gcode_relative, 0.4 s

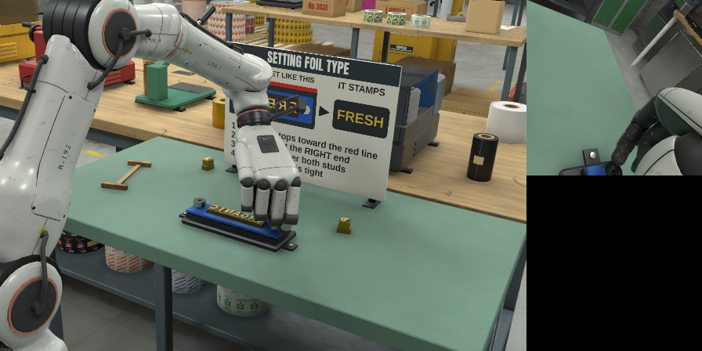R 534 -206 34, -1 1 -100, -76 -65 0, 7, tips 24 45 154, 25 84 156, 9 62 99, -14 57 89, -30 56 80. Base. Camera -450 -521 553, 88 31 -37, 35 -94 4

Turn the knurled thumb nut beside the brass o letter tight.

G91 G1 X1.2 Y1.4 Z0.0 A-0.2 B-0.1 C-25.2 S0.0
M100 (thumb) 0.5 -2.4 0.7
M100 (index) -0.2 1.2 0.8
M100 (middle) 0.1 0.0 -4.6
M100 (ring) -0.7 0.8 -5.1
M100 (little) -0.6 1.1 -3.7
